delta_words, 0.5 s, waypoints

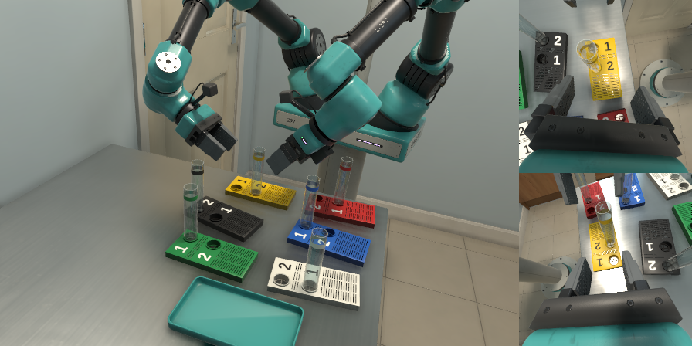R -51 382 821, 78 53 -33, -39 0 -92, 50. L 92 377 771, -54 79 29, 59 11 80, 91. Camera 484, 4 47 88, 100 -8 0

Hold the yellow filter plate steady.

L left 7 down 16 away 4 tipaway 7 ccw 6 tipright 1
